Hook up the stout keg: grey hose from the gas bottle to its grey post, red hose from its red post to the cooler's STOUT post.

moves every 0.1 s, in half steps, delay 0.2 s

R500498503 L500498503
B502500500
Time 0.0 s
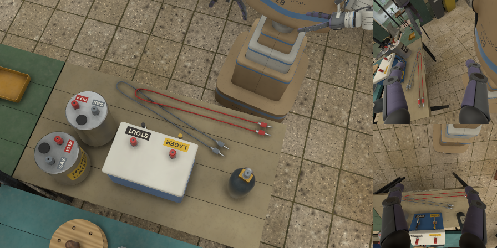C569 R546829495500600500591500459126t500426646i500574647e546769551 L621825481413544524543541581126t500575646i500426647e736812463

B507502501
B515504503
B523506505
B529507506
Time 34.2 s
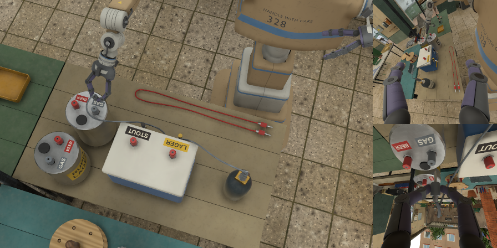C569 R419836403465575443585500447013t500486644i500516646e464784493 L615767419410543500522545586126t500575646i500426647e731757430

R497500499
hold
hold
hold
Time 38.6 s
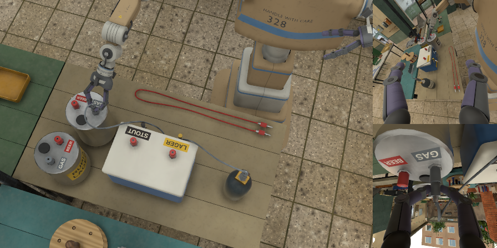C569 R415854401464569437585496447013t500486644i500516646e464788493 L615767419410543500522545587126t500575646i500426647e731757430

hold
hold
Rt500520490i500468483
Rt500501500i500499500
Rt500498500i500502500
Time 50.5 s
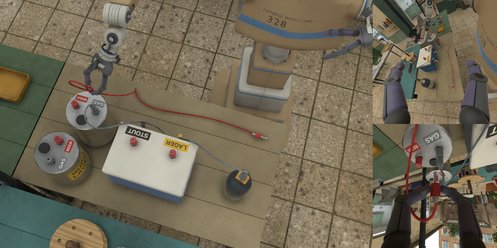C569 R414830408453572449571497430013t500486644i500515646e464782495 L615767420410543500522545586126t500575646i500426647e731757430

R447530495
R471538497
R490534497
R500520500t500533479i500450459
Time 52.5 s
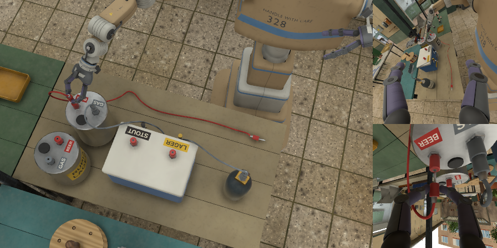C569 R395846406451569446571497430014t500484646i500515646e465788486 L615767420410543500522545586126t500575646i500426647e731757430

R503506501
hold
hold
R504512500t500522489i500467481
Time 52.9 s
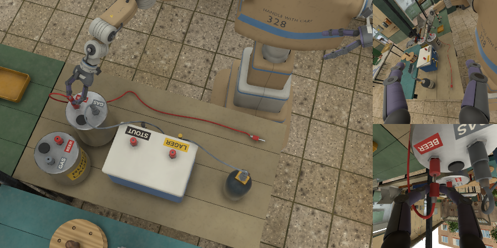C569 R395849406451569446571497430014t500484646i500515646e465789485 L615767420410543500522545586126t500575646i500426647e731757430

R504528500t500518492i500473486
R507536502t500520491i500470484
R506536500t500524488i500465479
R507538502t500528484i500461475
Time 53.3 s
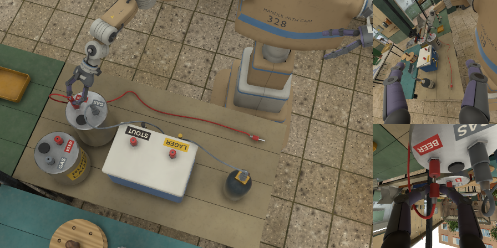C569 R395850406450568446571497430014t500484645i500515646e465790485 L615767420410543500522545586126t500575646i500426647e731757430

R507544502t500532481i500457470
R504538500t500535478i500454465
R507522502t500537475i500450460
R503510501
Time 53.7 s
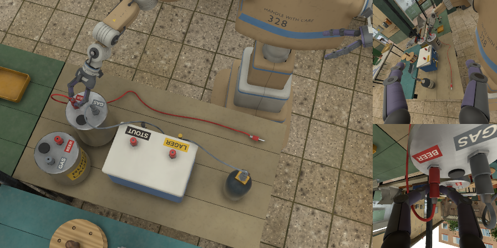C569 R395855406450567446571497430013t500484645i500514645e466792484 L615768420410543500522545586126t500575646i500426647e731757430

R500498500
R500496500
hold
hold
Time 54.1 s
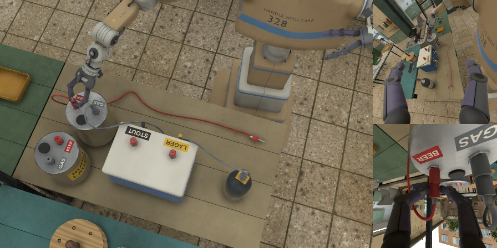C569 R395854406450568446571497430013t500485644i500514645e465792484 L615768419410543500522545587126t500575646i500426647e731757430

hold
R503494501
R503490501
hold
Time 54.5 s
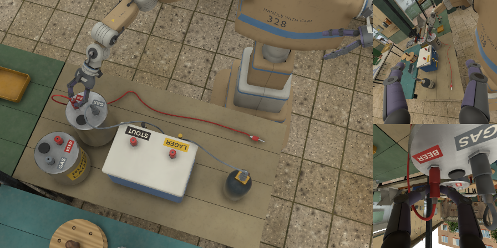C569 R395854406451569446571497430013t500485644i500514645e465792484 L615767420410543500522545586126t500575646i500426647e731757430

hold
hold
Rt500520490i500470484
Rt500501500i500499500
Rt500498500i500502500
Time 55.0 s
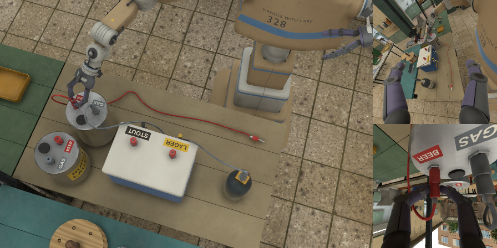C569 R395854406451569447572497430013t500484644i500515645e465791485 L615767420410543500522545586126t500575646i500426647e731757431

Rt500497500i500503500
Rt500492500i500508500
Rt500490500i500510500
Rt500494501i500507501
hold
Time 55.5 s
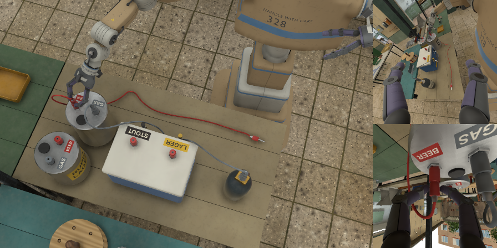C569 R395854406451569446571497430023t500480645i500519646e465791485 L615767419410543500522545586126t500575646i500426647e731757430

R507490508
R515480516
R523468525
R530456533
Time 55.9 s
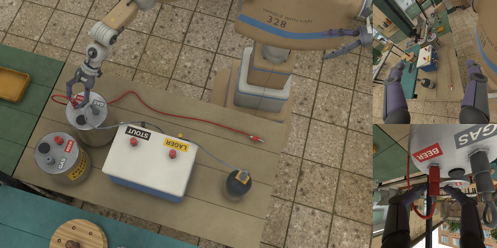C569 R395853406451569446571497430036t500473646i500526647e465791485 L615768419410543500522545587126t500575646i500426647e731757430

R537444539
R542432546
R544424547
R544422547
